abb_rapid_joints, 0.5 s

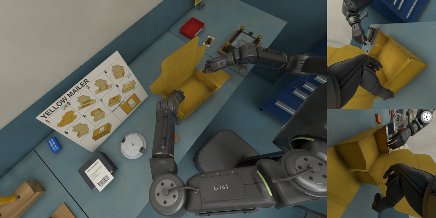R joints 21 35 -37 117 35 -55 -44, 513 -93 109, 64 -9 -76, 18 98 3, 29, tips 13 11 90, 13 68 91, 6 36 62, -9 34 55, -18 33 49. L joints 69 59 -91 105 96 -36 -62, 498 172 95, 34 -2 -94, 0 100 -2, 66, tips 12 1 104, 17 -77 105, 3 -78 105, -10 -77 102, -23 -79 90. Torso joints 733. Base. Camera 288 425 800, 29 -24 -93, -69 -72 -3
T_ROB_R: MoveAbsJ [20.9,34.6,-36.9,117.2,35.0,-55.2,-44.4], vmax, fine, tool0;
T_ROB_R: g_MoveTo 28.5;
T_ROB_R: Set_thumb [12.5,10.9,90.4];
T_ROB_R: Set_index [13.3,67.6,91.3];
T_ROB_R: Set_middle [5.5,36.5,62.2];
T_ROB_R: Set_ring [-8.6,34.1,55.1];
T_ROB_R: Set_little [-18.3,33.4,49.4];
T_ROB_L: MoveAbsJ [69.1,59.4,-90.8,105.0,95.7,-35.8,-61.7], vmax, fine, tool0;
T_ROB_L: g_MoveTo 66.0;
T_ROB_L: Set_thumb [12.5,1.1,104.5];
T_ROB_L: Set_index [17.1,-77.1,105.0];
T_ROB_L: Set_middle [3.0,-77.8,105.4];
T_ROB_L: Set_ring [-10.3,-77.4,102.5];
T_ROB_L: Set_little [-23.4,-79.0,90.3];
Set_torso [732.7];
Set_base [0.0,0.0,0.0];

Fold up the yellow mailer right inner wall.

T_ROB_R: MoveAbsJ [24.7,42.8,-31.0,107.3,70.5,-61.3,-53.9], vmax, fine, tool0;
T_ROB_R: g_MoveTo 28.6;
T_ROB_R: Set_thumb [12.6,10.1,90.3];
T_ROB_R: Set_middle [5.5,37.0,61.7];
T_ROB_R: Set_ring [-8.6,34.1,55.4];
T_ROB_R: Set_little [-17.8,33.4,49.0];
T_ROB_L: MoveAbsJ [72.1,48.0,-91.9,97.7,94.8,-41.5,-34.9], vmax, fine, tool0;
T_ROB_L: g_MoveTo 64.4;
T_ROB_L: Set_thumb [12.6,-0.1,104.7];
T_ROB_L: Set_index [17.1,-77.2,105.0];
T_ROB_L: Set_middle [2.9,-77.8,105.4];
T_ROB_L: Set_ring [-10.2,-77.6,102.4];
T_ROB_L: Set_little [-23.7,-79.0,90.3];
Set_base [0.1,0.1,0.0];
